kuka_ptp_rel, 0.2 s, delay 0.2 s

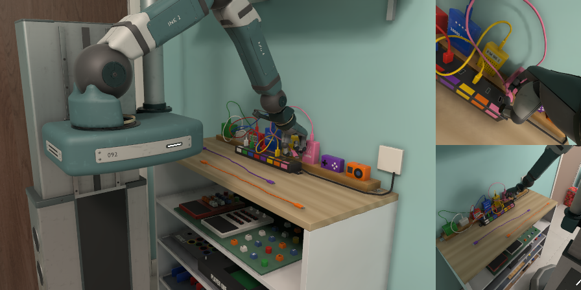R joints -92 50 98 -9 8, 17 630 46, -8 7 -99, 7 100 6, 3, tips 18 34 105, 18 60 109, 6 44 66. Torso joints 712. Base. Camera 813 -273 376, -78 58 -24, 60 80 1

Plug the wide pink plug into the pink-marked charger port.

PTP_REL {A1 1.32, A2 -0.23, A3 1.31, A4 1.02, A5 -0.19}
GRIP(0.0)
SET_thumb({thumb_x -1.0, thumb_y 0.8, thumb_z 0.3})
SET_index({index_x -0.6, index_y -1.1, index_z -0.4})
